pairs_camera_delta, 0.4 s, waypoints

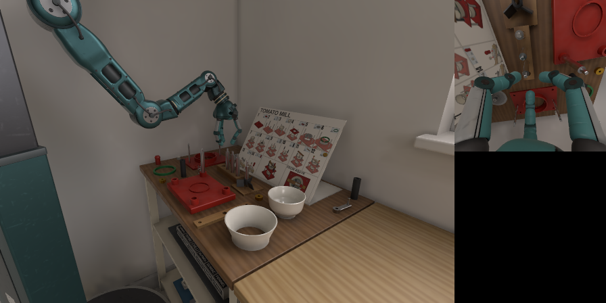R -7 -44 960, 0 95 31, -99 -4 12, 37, tips 0 -27 152, 23 13 152, -23 13 152. Base. Camera 420, -1 -95 -32

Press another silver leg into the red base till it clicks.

position x=+8 y=+7 z=+7 rotation rx=+0.4 ry=+0.4 rz=-0.7 grip=-1 thumb thumb_x=+0 thumb_y=+0 thumb_z=+0 index index_x=+0 index_y=+0 index_z=+0 middle middle_x=+0 middle_y=+0 middle_z=+0 | base forward=+0 left=+0 turn_left=+0.0
